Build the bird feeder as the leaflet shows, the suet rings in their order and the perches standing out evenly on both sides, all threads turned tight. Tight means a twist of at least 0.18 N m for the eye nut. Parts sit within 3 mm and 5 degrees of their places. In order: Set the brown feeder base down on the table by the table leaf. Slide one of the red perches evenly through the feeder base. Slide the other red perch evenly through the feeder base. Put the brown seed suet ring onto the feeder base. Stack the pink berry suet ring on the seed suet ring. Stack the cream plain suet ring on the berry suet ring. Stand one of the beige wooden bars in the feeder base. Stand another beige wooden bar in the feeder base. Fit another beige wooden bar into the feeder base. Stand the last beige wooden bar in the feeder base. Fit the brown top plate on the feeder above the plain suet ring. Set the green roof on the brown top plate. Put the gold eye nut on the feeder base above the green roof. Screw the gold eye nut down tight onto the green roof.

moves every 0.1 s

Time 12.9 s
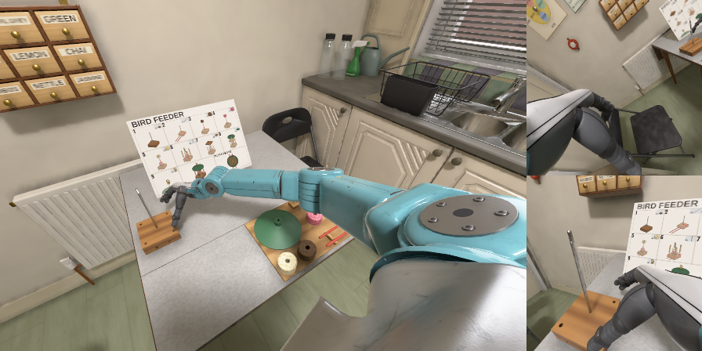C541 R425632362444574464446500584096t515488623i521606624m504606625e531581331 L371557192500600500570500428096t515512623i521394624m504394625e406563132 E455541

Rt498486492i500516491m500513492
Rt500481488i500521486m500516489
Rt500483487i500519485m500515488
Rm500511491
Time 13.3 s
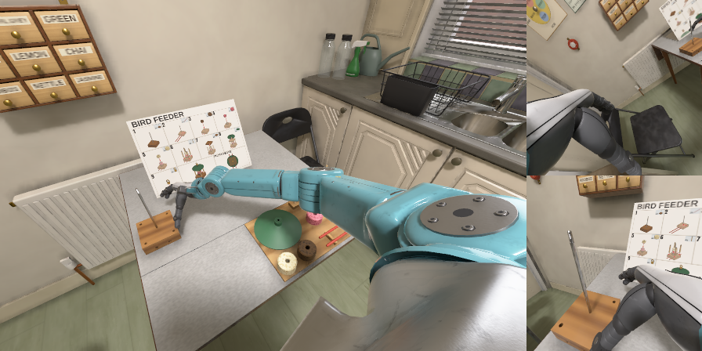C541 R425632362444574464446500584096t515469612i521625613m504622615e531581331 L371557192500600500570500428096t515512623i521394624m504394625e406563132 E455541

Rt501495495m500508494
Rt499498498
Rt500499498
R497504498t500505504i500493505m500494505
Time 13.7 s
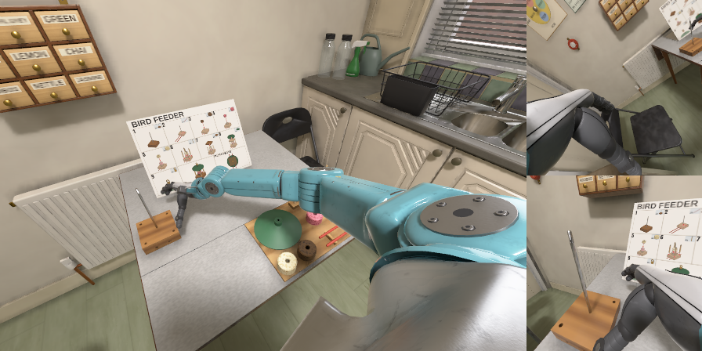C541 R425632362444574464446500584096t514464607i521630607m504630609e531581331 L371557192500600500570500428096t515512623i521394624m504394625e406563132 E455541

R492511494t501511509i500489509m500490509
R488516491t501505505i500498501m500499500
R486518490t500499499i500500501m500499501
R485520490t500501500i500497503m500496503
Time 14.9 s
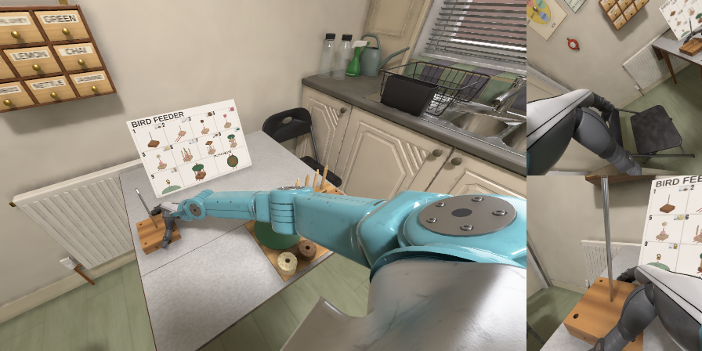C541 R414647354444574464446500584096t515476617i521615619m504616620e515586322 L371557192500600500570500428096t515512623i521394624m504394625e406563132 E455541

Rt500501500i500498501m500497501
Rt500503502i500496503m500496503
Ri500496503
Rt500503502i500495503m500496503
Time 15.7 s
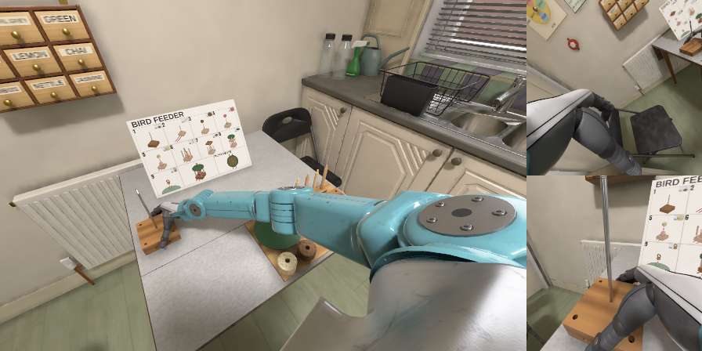C541 R414647354444574464446500584096t515482620i521611621m504608625e515586322 L371557192500600500570500428096t515512623i521394624m504394625e406563132 E455541

Rt500507502i500495502m500497500
Rt500514504i500491503m500495500
Rt500521505i500487504m500494501
Rm500492501
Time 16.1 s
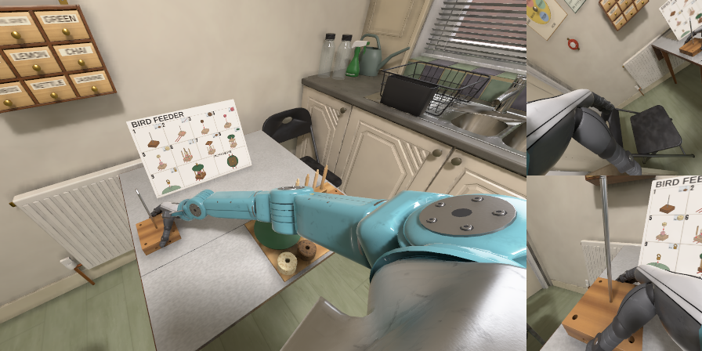C541 R414647354444574464446500584096t516486622i522609622m504608625e515586322 L371557192500600500570500428096t515512623i521394624m504394625e406563132 E455541

Rt499517504i499489503
Rm500491501
R500499500
R500497500
R500494500
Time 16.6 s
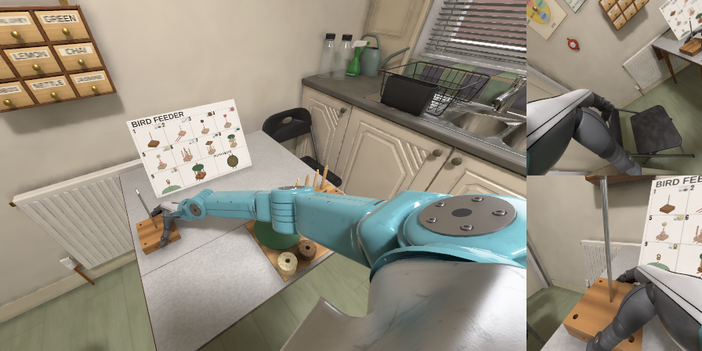C541 R414647354444574464446500584096t515486622i521609622m504608625e516586323 L371557192500600500570500428096t515512623i521394624m504394625e406563132 E455541

R499490500
R499488500
R500487501
R500490501
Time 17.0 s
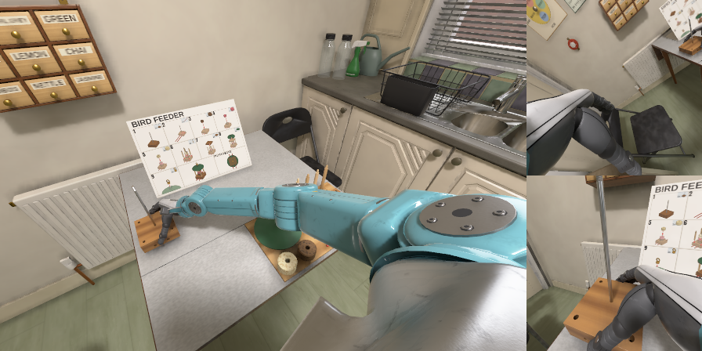C541 R414643354444574464446500584096t514486622i521609622m504608624e518585324 L371557192500600500570500428096t515512623i521394624m504394625e406563132 E455541

hold
Rt501515503m501489502
hold
hold
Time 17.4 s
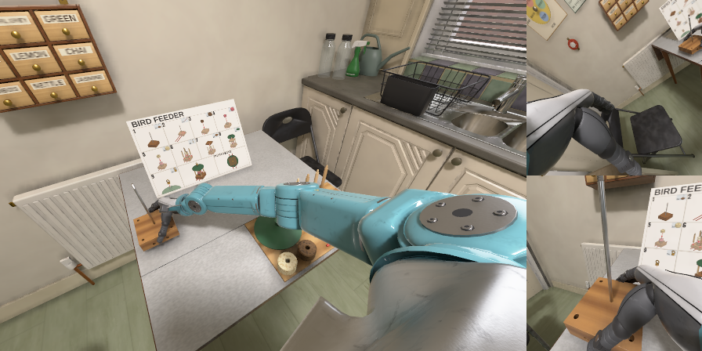C541 R414642354444574464446500584096t515487622i521610622m504609625e518585324 L371557192500600500570500428096t515512623i521394624m504394625e406563132 E455541

hold
hold
R503492499501499500500
R507484498500497500500
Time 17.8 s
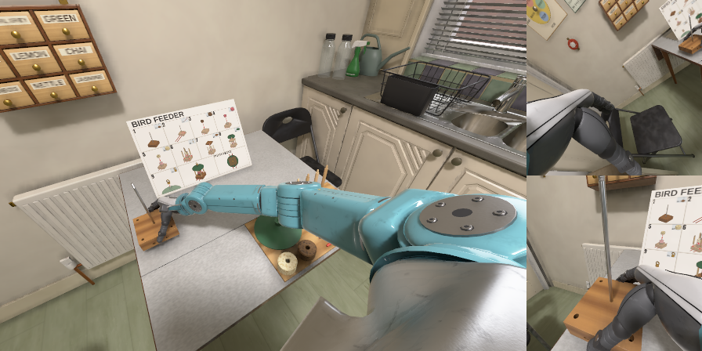C541 R415640354444575464445500584096t515487622i521610622m504609625e519585325 L371557192500600500570500428096t515512623i521394624m504394625e406563132 E455541

R516479497500495500500
R525478494500492500500
R536481491499490500500e541488518
R542486488499489500500t500514503i500486504m500488502e544487516
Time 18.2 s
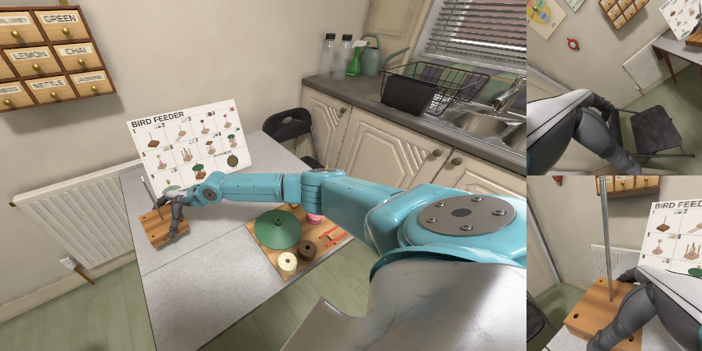C541 R427632350449575457436500577096t515487622i521610622m504609625e533581331 L371557192500600500570500428096t515512623i521394624m504394625e406563132 E455541

R545494487499488500500
R545502486499487500500
R543511487499488500500
R539517488499489500500
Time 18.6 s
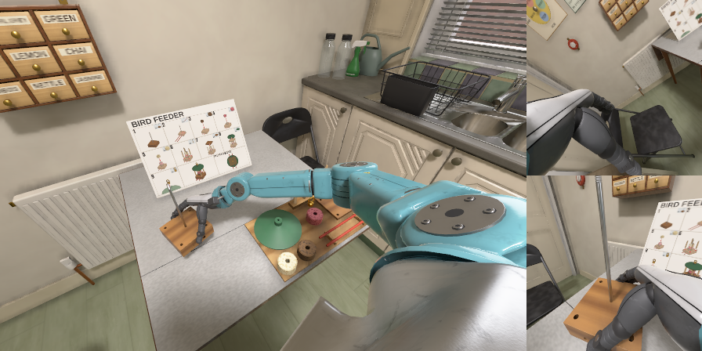C541 R446634344457574449424501565096t515486622i521609622m503608625e550579333 L371557192500600500570500428096t515512623i521394624m504394625e406563132 E455541

R531522490499490500500
R522522493499492500500
R512519496
R505514498499498500500
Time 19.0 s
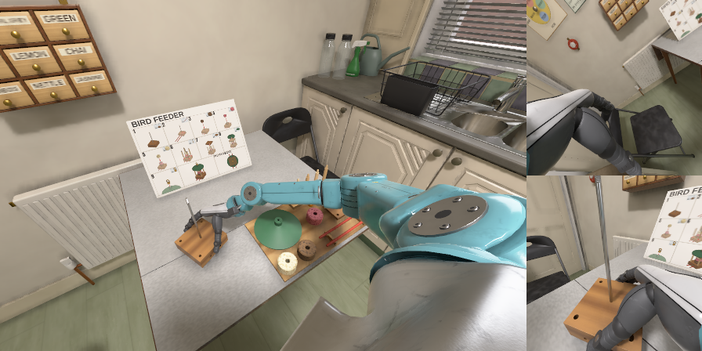C541 R454642341462574444418501557096t515486622i521609622m503608625e555583329 L371557192500600500570500428096t515512623i521394624m504394625e406563132 E455541

R501508500
hold
hold
hold
Rt500513503i499486504m502488502
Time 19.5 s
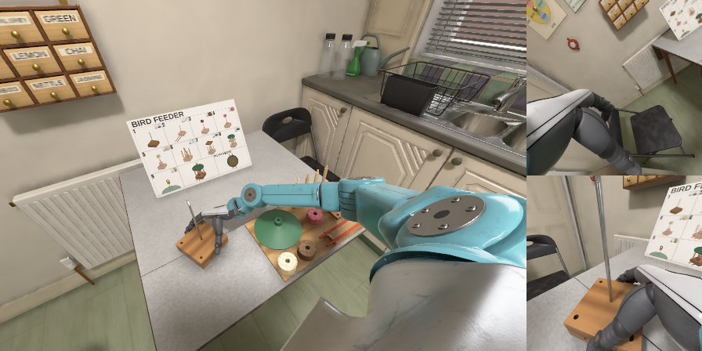C541 R454645341462573443418501557096t515486622i521609622m503608625e554585329 L371557192500600500570500428096t515512623i521394624m504394625e406563132 E455541

hold
hold
R500501501
R500503501
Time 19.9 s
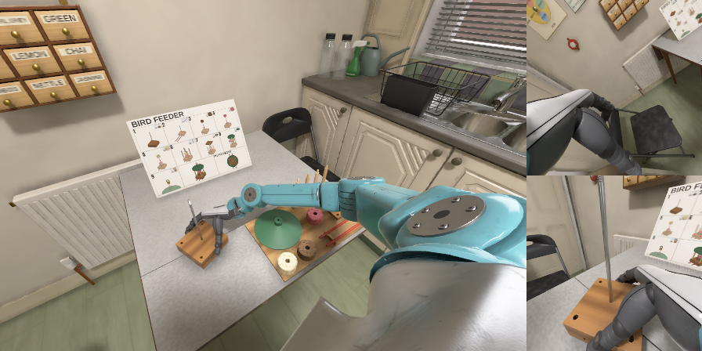C541 R454645342462573444418501557096t515485622i521609622m504608625e554585328 L371557192500600500570500428096t515512623i521394624m504394625e406563132 E455541

R500505500500500501500
R500504500
R500503500
hold
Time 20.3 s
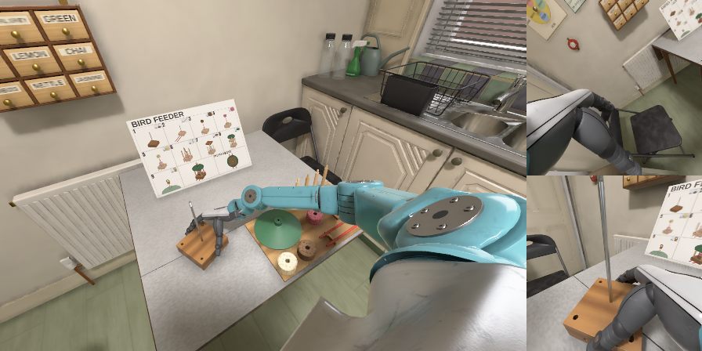C541 R454647342462573444418501557096t515485622i521609622m504608625e553587327 L371557192500600500570500428096t515512623i521394624m504394625e406563132 E455541

hold
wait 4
R500501500t500507502i499494502m500495501
Rt499500500i500500501m500500501
R500500500499500500500t500499499i500501499m500501499
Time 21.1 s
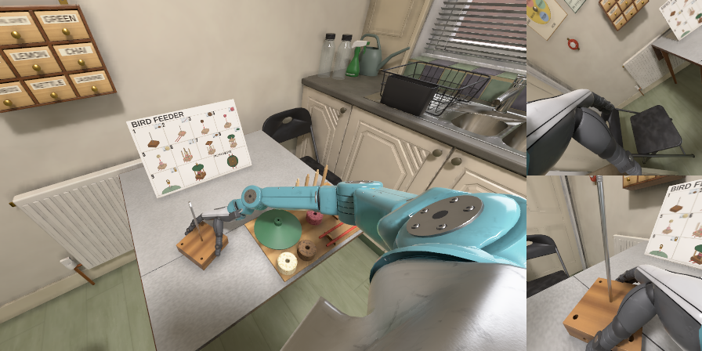C541 R454647342462573444418500557096t515485622i521610622m504609626e553587327 L371557192500600500570500428096t515512623i521394624m504394625e406563132 E455541

Rt500499499i500500499m500501499
Rt500498499i500500499m500502498
Rt500498498i500503497m500503498
Rt500493496i499510492m500510493
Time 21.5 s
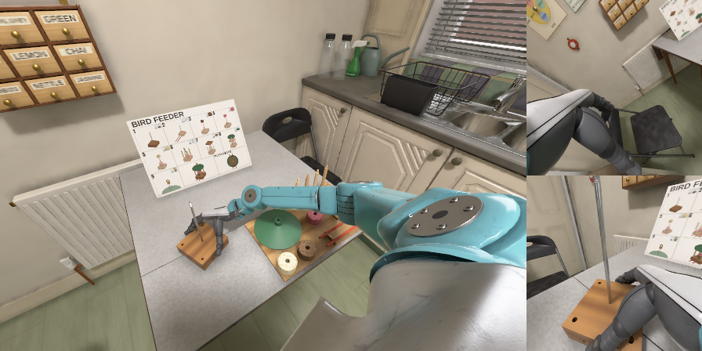C541 R453646342461573443418501557096t515481619i522612622m504611623e553587327 L371557192500600500570500428096t515512623i521394624m504394625e406563132 E455541

Rt501491494i499513489
Rt499494496i499512489
Rt500498498i500502498
R502496503i500497503
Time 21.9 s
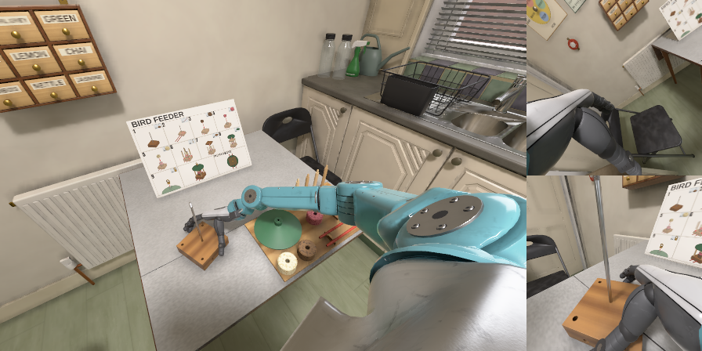C541 R454647342462573443418501557096t515474615i521623613m504620618e553587327 L371557192500600500570500428096t515512623i521394624m504394625e406563132 E455541

R505490508
R508484513
R511481516i500499501
R511481516
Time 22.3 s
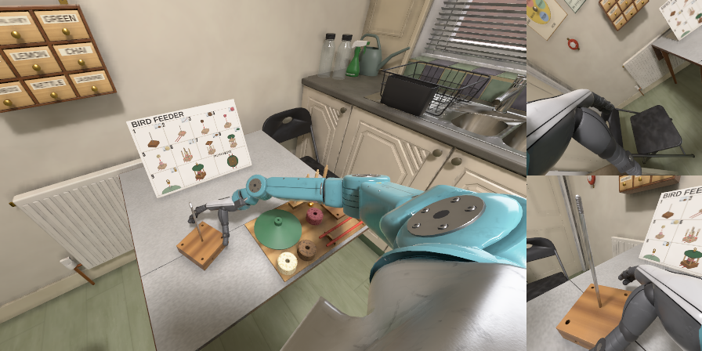C541 R458640347462573443418501557096t515474615i521619616m504620618e556584329 L371557192500600500570500428096t515512623i521394624m504394625e406563132 E455541

R509482513
R505488509
R503494505
hold
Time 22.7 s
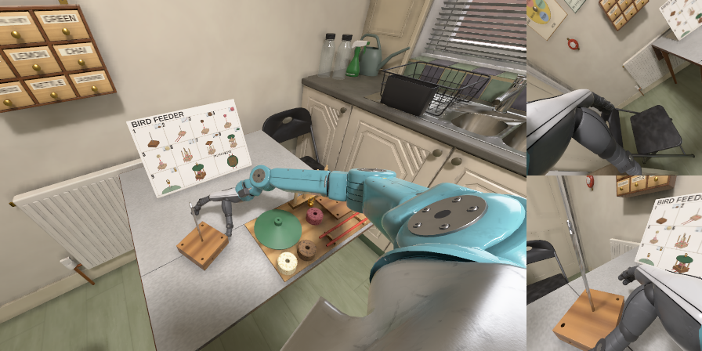C541 R460635351462573443418501557096t515475615i521619616m504620618e558581331 L371557192500600500570500428096t515512623i521394624m504394625e406563132 E455541

hold
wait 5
Re500508495
Re499515490
Re498518487
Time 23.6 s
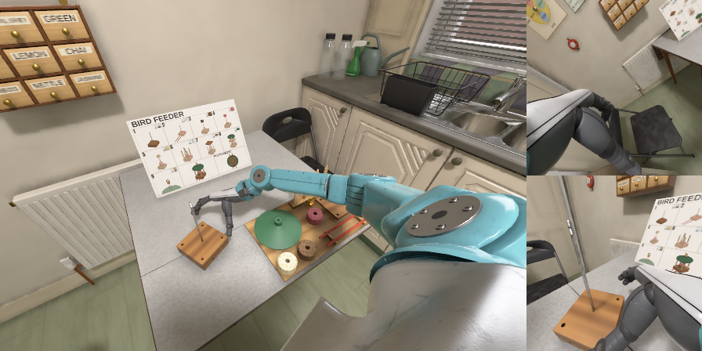C541 R460635350462573443418501557096t515475615i521619616m504620618e558584328 L371557192500600500570500428096t515512623i521394624m504394625e406563132 E455541

Re497518486
Re495519486
Re493519485
Re492519484
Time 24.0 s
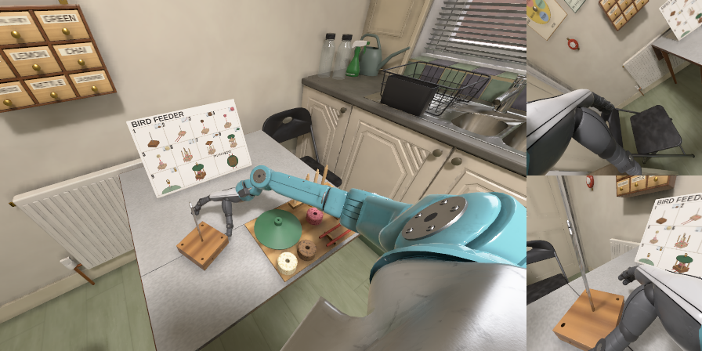C541 R460635351462573443418501557096t515475615i521619616m504620618e555592322 L371557192500600500570500428096t515512623i521394624m504394625e406563132 E455541

Re490518483
Re488517484
hold
hold
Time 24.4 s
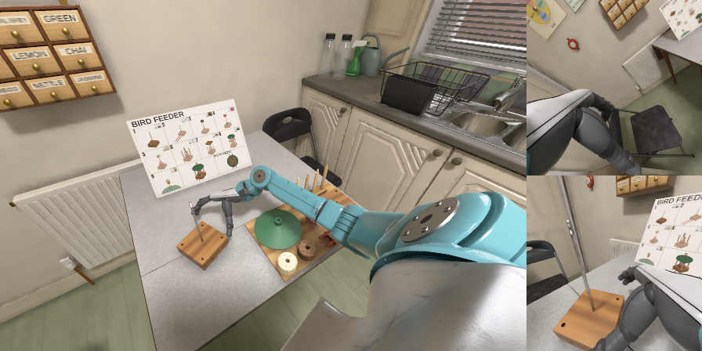C541 R460635350461573443418501557096t515474615i521619616m504620617e551598317 L371557192500600500570500428096t515512623i521394624m504394625e406563132 E455541

hold
R504495500501501499500t500502502i500496503m500496503 L500498502501500499500
R509491499503502498500t500508505i500490506m500490506 L501499506503500497500
R522489498505503495500t500511507i500487508m500487507 L504509514506500495500
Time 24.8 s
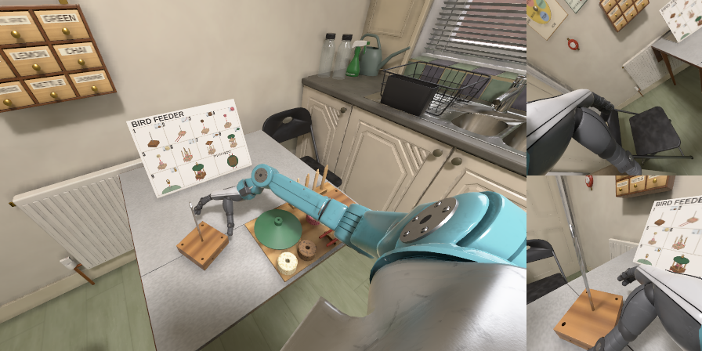C541 R462634350462574445419501558096t515477617i521615619m504616620e554598317 L371557194502600502570500428096t515512623i521394624m504394625e406563132 E455541

R536490497506505493500t500510506i500487507m500487505 L505521523508500492500
R546490497508506493500i500487504m500488502e548489491 L507531532510500490500
R551490496508506492500t500507503i500488502m500489501 L509536536511500489500
R553491496508505491500t500511502i500491500m500488500 L510538537512499489500
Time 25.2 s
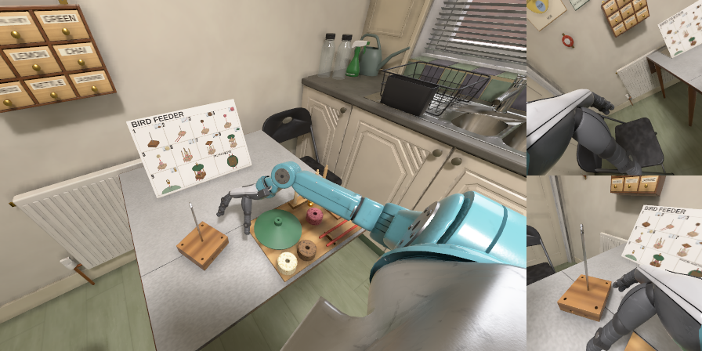C541 R480630349466584457424503565096t515487623i521597627m504599625e574593313 L375569207516598515570499428096t515512623i521394624m504394625e408569133 E455541

R553491497508505491500t500512501i500494498m500488500 L510538538512499489500
R553490499508505491500t500513501i500493499m500488500 L510538539512500489500
R553491500508506491500i500489500m500488500e540475481 L511538539512500489500
R553497500509506491500t500507499i500487500m500488500 L513536540513500488500
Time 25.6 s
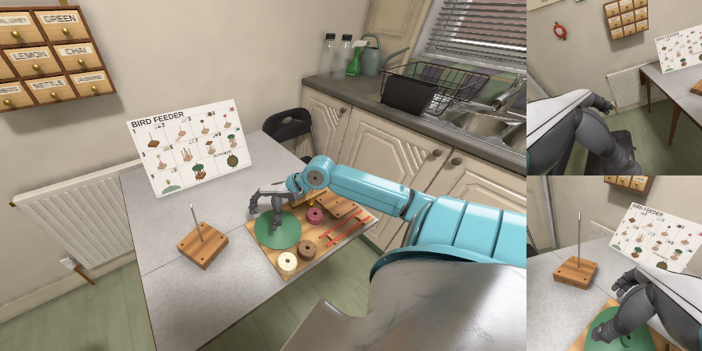C541 R500626349474591469429504571071t515502625i521589625m504586625e594581307 L379583222530591529570499428096t515512623i521394624m504394625e411578136 E455541

R553504500509506490500t500509499i500488500m500488500 L516533540513500488500
R552511499509506490500t500510500i500488500m500488500 L521526541513500488500
R552515498508507491500t500511500i500488500m500488500 L527519542512500489500
R552518497508507491500t500511500i500488500m500489500 L532513542510500491500
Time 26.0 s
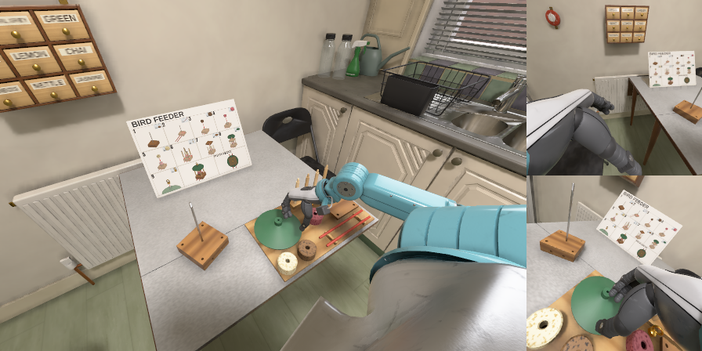C541 R526629349485598485438502578041t515513625i521571626m504569625e604578291 L390596242547575545569499428096t515512623i521394624m504394625e414588142 E455541

R551519496509506490500t500511500i500494500m500495500 L535511542507500494500
R544518496508505491500t500511500i500494500m500496500 L534513542505500496500
R536517496507505492500t500511500 L532516541504500496500
R523515498505504495500t500502499i500496499m500497499 L531519541504499496500e516528534
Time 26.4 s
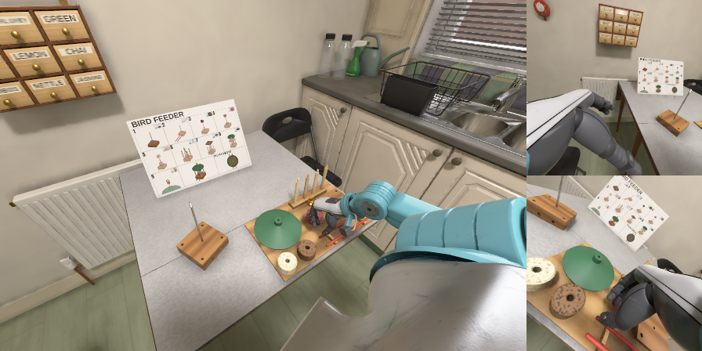C541 R545637347497600498445500583020t515527625i521562626m504562626e608578275 L405602260553568551569500428096t515512623i521394624m504394625e417598153 E455541

R510513499503502497500t500507498i500494498m500497499 L530520542504499497500e521528535
R503509499t500504500i501500500m500501500 L529522542503499497500
R500504500t500506499i500498500m500499500 L528523541503500497500
Rt501510497i500495498m500497499 L526522538504500497500
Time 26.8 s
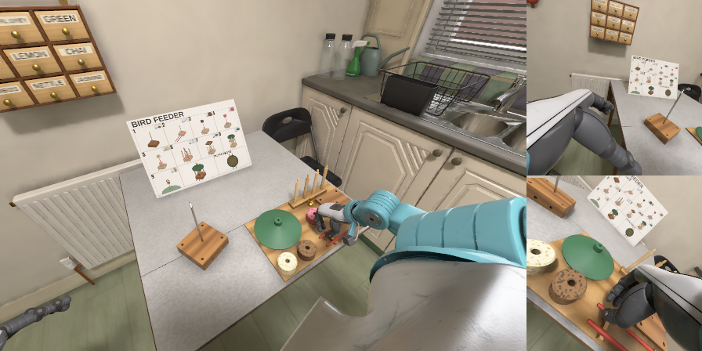C541 R548641347500600501446500584013t515532624i521559625m504561625e607580272 L418611278556562554570500428096t515512623i521394624m504394625e426608168 E455541

Rt500499500i500501500m500501500 L523520533503499497500
Rt499497501i500504501 L517515525503499498500
Rt499495502 L510510517
L505506508501500499500
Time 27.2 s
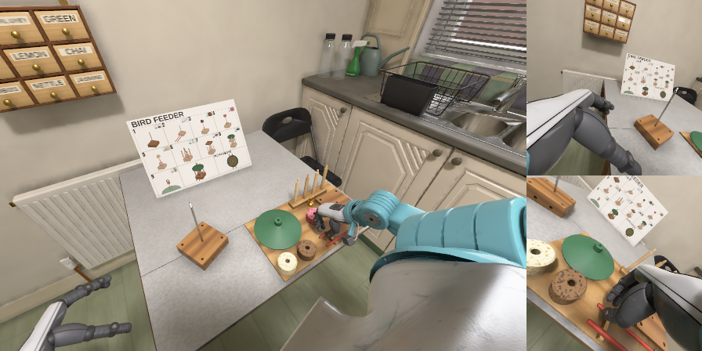C541 R548641347500600500446500584013t515533624i521560625m504561625e607580272 L426617289558558557570500429096t515512623i521394624m504394625e433612177 E455541

L502502503
hold
hold
hold
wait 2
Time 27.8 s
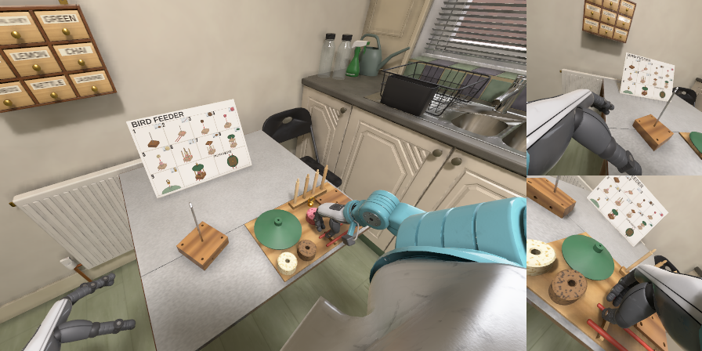C541 R548641347500600500446500584014t515532624i521561625m504562625e607580273 L426618290559557557570500429096t515512623i521394624m504394625e434613178 E455541

R500506500
R499512500
R499514500
R500512500
